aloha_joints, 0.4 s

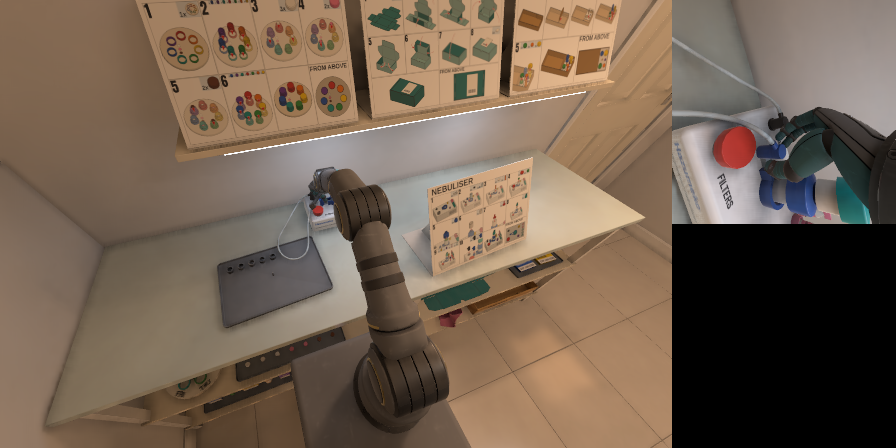R joints 2 52 -2 71 1 16 -29, 683 -38 101, 12 -32 -94, 94 34 0, 29, tips 12 19 104, 20 61 106, 6 60 105. Torso joints 586. Base. Head -19 49. Camera 14 133 735, 63 -21 -75, -32 -95 0
[0.031, 0.907, -0.033, 1.235, 0.011, 0.276, -0.514, 0.36, 0.012, 0.019, 0.104, 0.020, 0.061, 0.106, 0.006, 0.060, 0.105, 0.586, 0.000, 0.000, 0.000, -0.329, 0.849]

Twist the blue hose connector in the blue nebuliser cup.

[0.031, 0.907, -0.033, 1.235, 0.012, 0.277, -0.514, 0.21, 0.013, 0.025, 0.105, 0.020, 0.052, 0.106, 0.006, 0.053, 0.105, 0.586, 0.000, 0.000, 0.000, -0.329, 0.849]
